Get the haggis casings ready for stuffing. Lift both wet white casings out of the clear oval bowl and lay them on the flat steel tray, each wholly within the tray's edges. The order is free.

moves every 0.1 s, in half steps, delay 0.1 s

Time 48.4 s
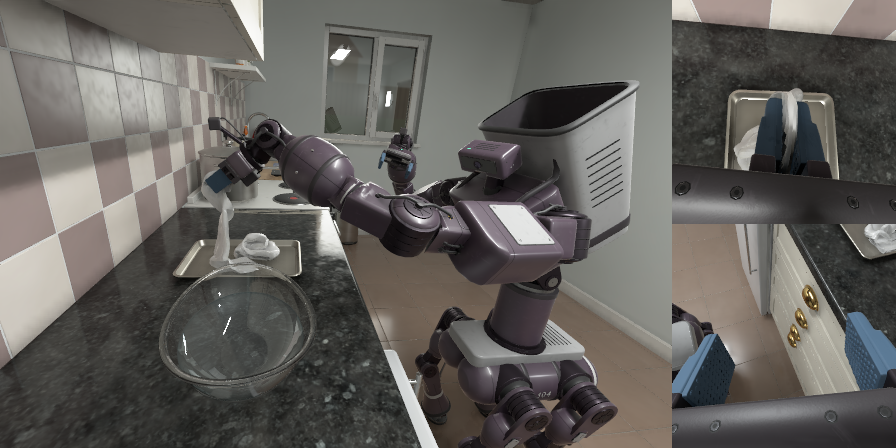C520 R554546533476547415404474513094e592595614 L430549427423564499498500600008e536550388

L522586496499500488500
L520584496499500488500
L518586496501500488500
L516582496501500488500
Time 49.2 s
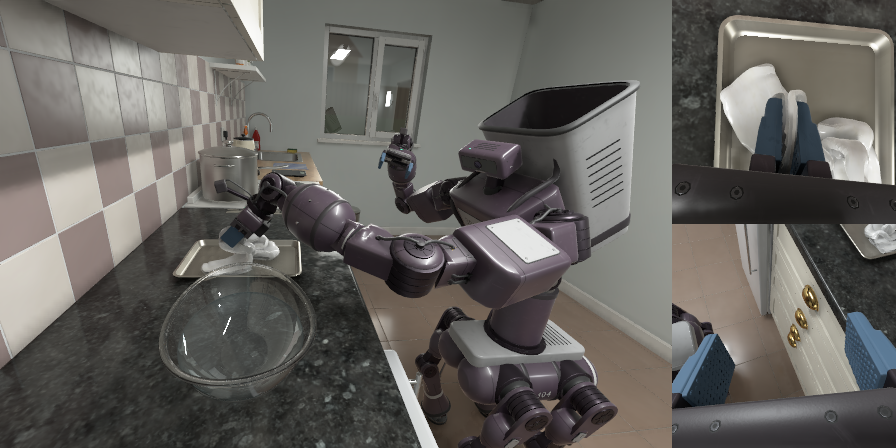C520 R555546533476547415404474513094e592595614 L436582425434575499498500600008e539566381

L506540501500500496500
L504530498500500496500
L502516500
hold
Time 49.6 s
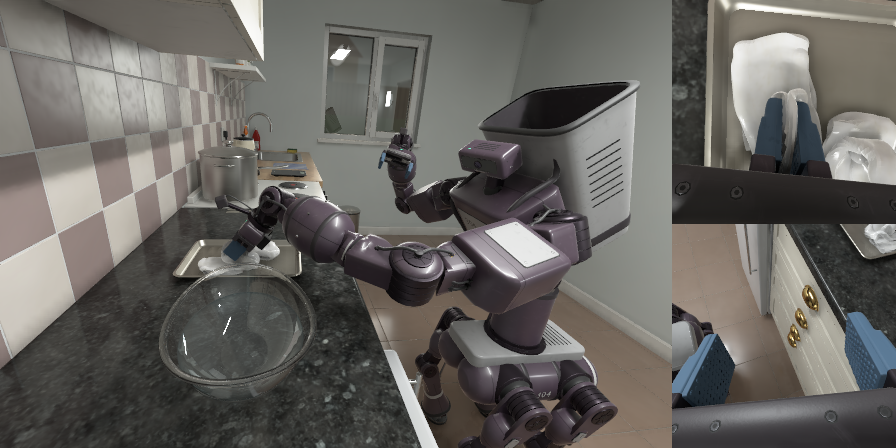C520 R555546533475547415404474513094e592595614 L437588425436577498498500600008e539569381

L500500500
hold
L500500500500500500540
L500500500500500500540
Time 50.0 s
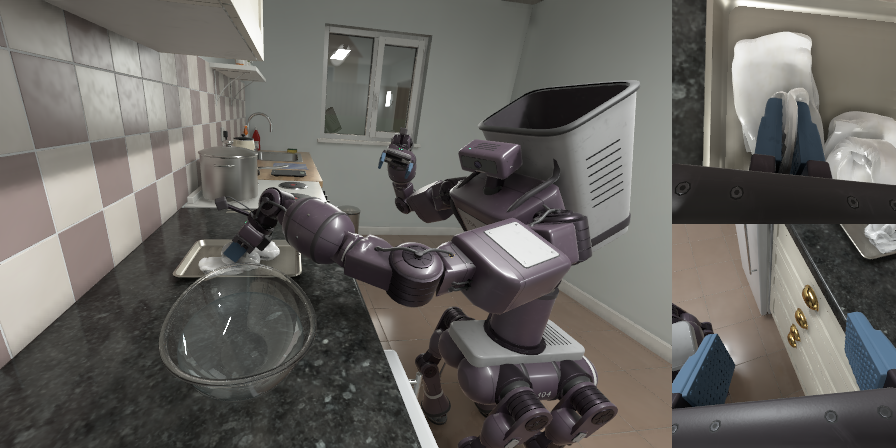C520 R555546533476547415404474513094e592595614 L437588425436577498498500600008e539569381

L500500500500500500540
L500500500500500500540
L500500500500500500540
L500500500500500500539
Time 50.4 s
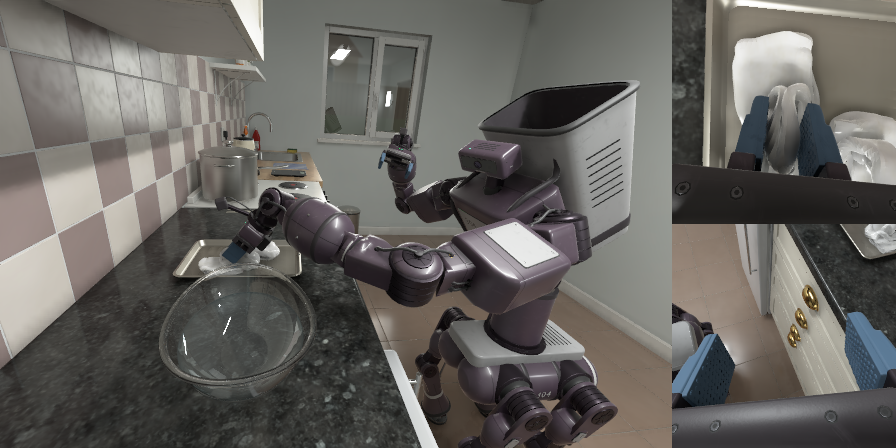C520 R554546533476547415404474513094e592595614 L437589425436577498498500600034e539569381

hold
hold
L500496500
L504476500
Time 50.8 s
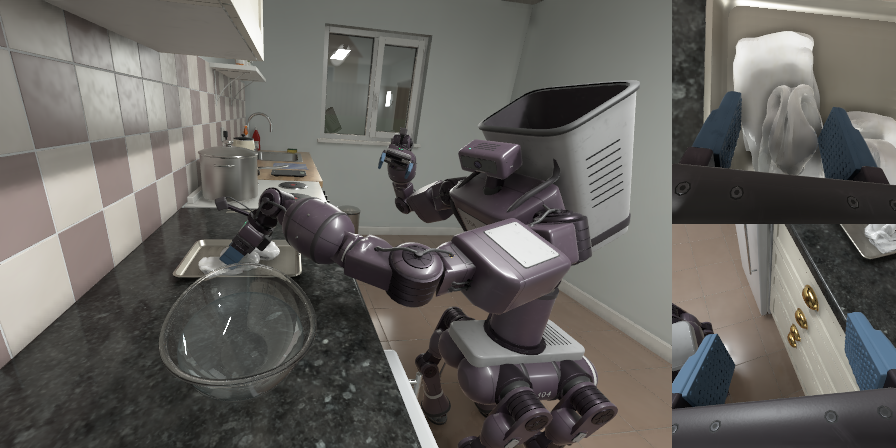C520 R554546533476547415404474513094e592595614 L437588425436577498498500600066e539569381

L510450501
L518430500
L522426498500502500500
L531424491500502502500
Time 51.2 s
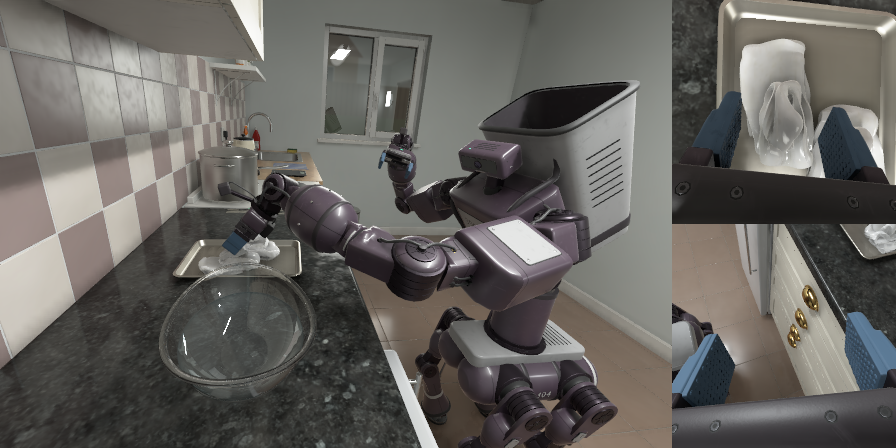C520 R555546533475547415404474513094e592595614 L441576425436577499498500600066e539563379

L541422486
L554422481
L562422478500502502500
L566426474
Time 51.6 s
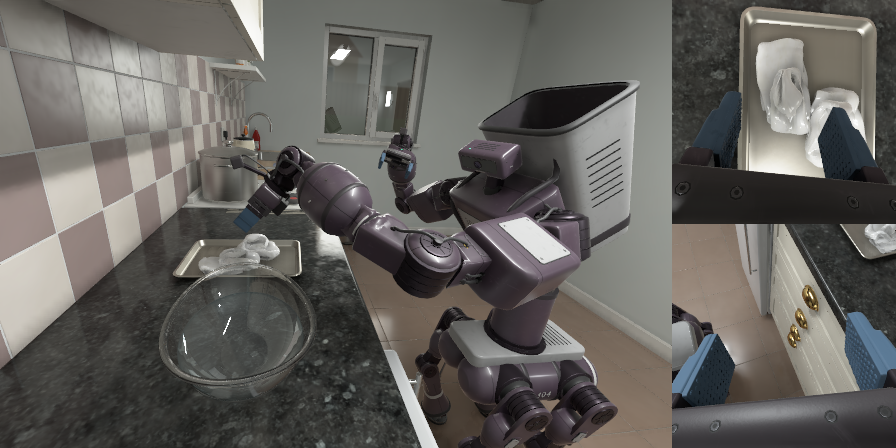C520 R555546533476547415404474513094e592596614 L451560422435576499499500600066e543557370

L566428474498502502500
L556438479498502502500
L545452484500502502500
L523474490
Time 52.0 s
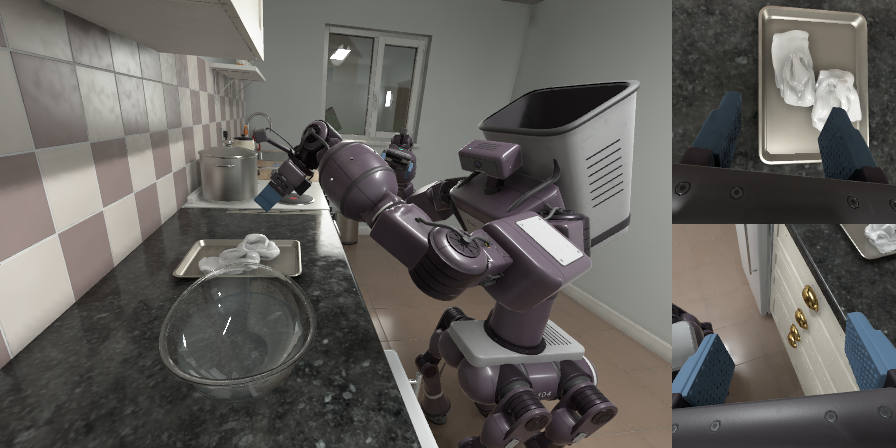C520 R555546533476547415404474513094e592595614 L463547417433574500500500600066e547553362

hold
L500500502
hold
hold
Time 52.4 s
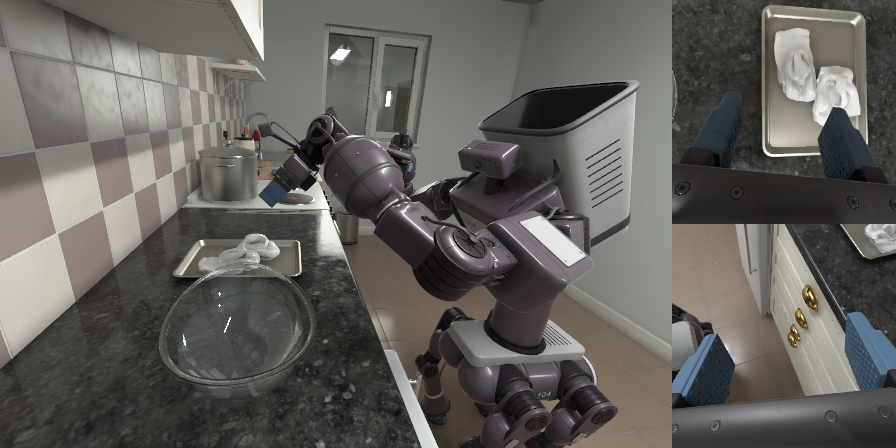C520 R554546533476547415404474513094e592596614 L464546417433574500500500600066e548552361

hold
hold
hold
hold
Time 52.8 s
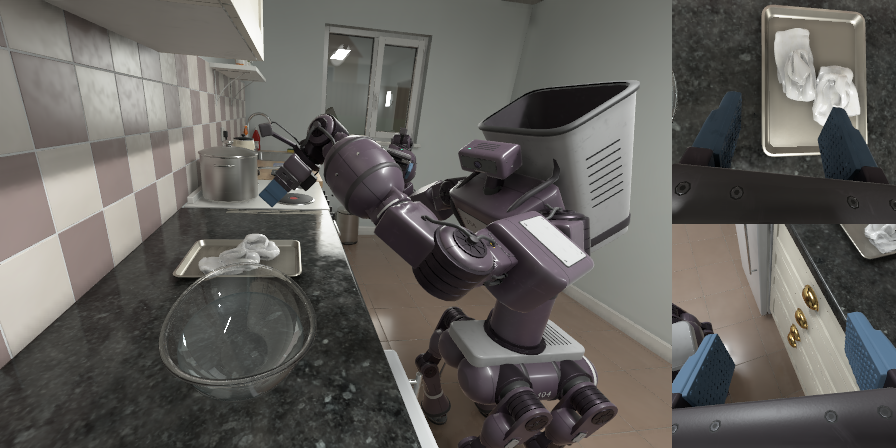C520 R554546533476547415404474513094e592595614 L464546417433574500500500600066e548552361

hold
hold
hold
hold
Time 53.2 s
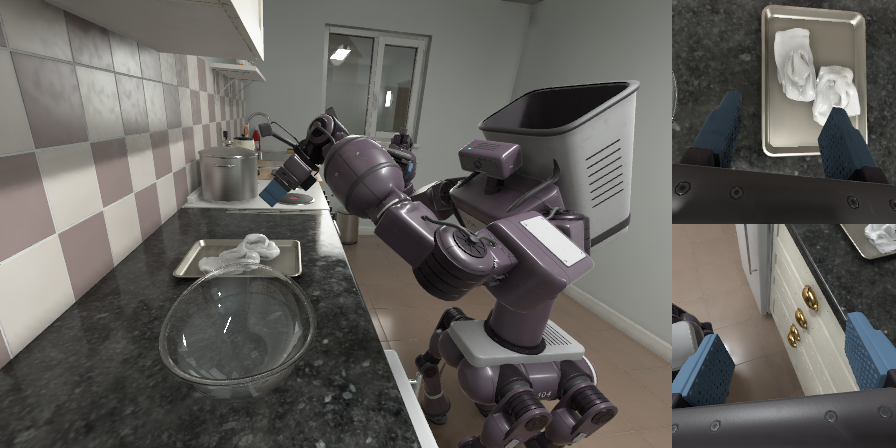C520 R554546533476547415404474513094e592595614 L464546417433574500500500600066e548552361

hold
hold
hold
hold
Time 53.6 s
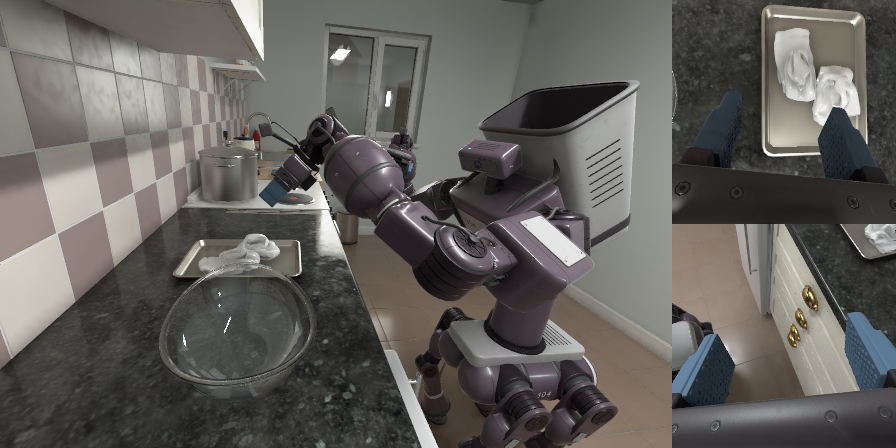C520 R555546533476547415404474513094e592595614 L464546417433574500500500600066e548552361

hold
hold
